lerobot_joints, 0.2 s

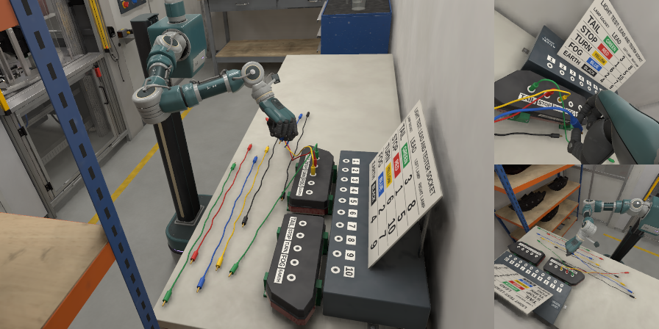R joints 54 74 -47 103 49 -79 43, 546 -435 171, -5 -17 -98, 93 -36 2, 1, tips 17 35 106, 18 58 109, 7 45 63, -10 43 55, -22 42 51. Torso joints 717. Base. Camera 776 -1452 788, -27 79 -55, 96 27 -10
{"j1.pos": 53.8, "j2.pos": 73.8, "j3.pos": -47.0, "j4.pos": 102.8, "j5.pos": 48.8, "j6.pos": -78.9, "j7.pos": 43.0, "grip.pos": 1, "thumb_x.pos": 17.3, "thumb_y.pos": 35.4, "thumb_z.pos": 105.6, "index_x.pos": 18.2, "index_y.pos": 57.6, "index_z.pos": 108.6, "middle_x.pos": 6.5, "middle_y.pos": 45.3, "middle_z.pos": 62.9, "ring_x.pos": -10.1, "ring_y.pos": 43.5, "ring_z.pos": 55.2, "little_x.pos": -22.1, "little_y.pos": 42.4, "little_z.pos": 50.6, "t1.pos": 716.7, "forward.pos": 0.0, "left.pos": 0.0, "turn_left.pos": 0.0}

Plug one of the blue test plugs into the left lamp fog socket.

{"j1.pos": 54.9, "j2.pos": 71.5, "j3.pos": -42.1, "j4.pos": 87.7, "j5.pos": 61.9, "j6.pos": -68.4, "j7.pos": 35.9, "grip.pos": 0, "thumb_x.pos": 19.3, "thumb_y.pos": 50.9, "thumb_z.pos": 97.1, "index_x.pos": 21.7, "index_y.pos": 41.6, "index_z.pos": 98.1, "middle_x.pos": 6.6, "middle_y.pos": 44.9, "middle_z.pos": 62.2, "ring_x.pos": -10.5, "ring_y.pos": 43.2, "ring_z.pos": 55.4, "little_x.pos": -21.6, "little_y.pos": 42.1, "little_z.pos": 50.8, "t1.pos": 716.6, "forward.pos": 0.1, "left.pos": -0.1, "turn_left.pos": 0.0}
